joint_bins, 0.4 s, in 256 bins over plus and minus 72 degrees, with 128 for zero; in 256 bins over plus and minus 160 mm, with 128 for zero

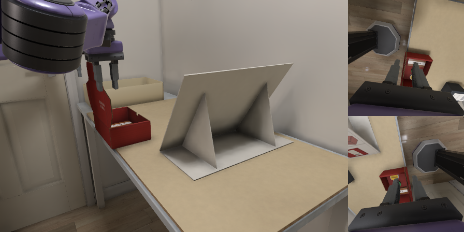R joints 44 56 127 137 28 125 114, 347 -161 992, 0 7 -100, -100 -5 -1, 34. L joints 44 51 126 138 21 133 117, 333 143 995, 0 -5 -100, 100 1 0, 34. Torso joints 827. Base. Camera 203 -833 1112, 45 84 -31, 88 -48 -2

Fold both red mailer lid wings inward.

128 128 128 128 128 128 128 92 127 128 128 128 128 127 128 91 128 128 128 128
